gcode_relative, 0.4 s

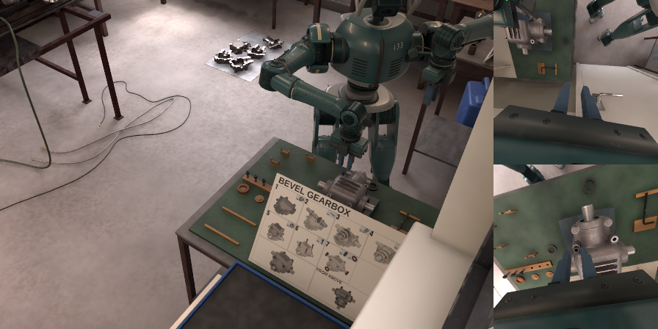R 504 -157 1040, 0 0 -100, 59 81 0, 19. L 448 81 1260, 0 -1 -100, -70 71 -1, 22. Base. Camera 1663 -472 2157, -72 0 -69, 1 100 -1

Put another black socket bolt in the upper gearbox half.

T1 G91 G1 X-18.2 Y-79.6 Z10.3 A0.0 B0.0 C0.0 S25.0
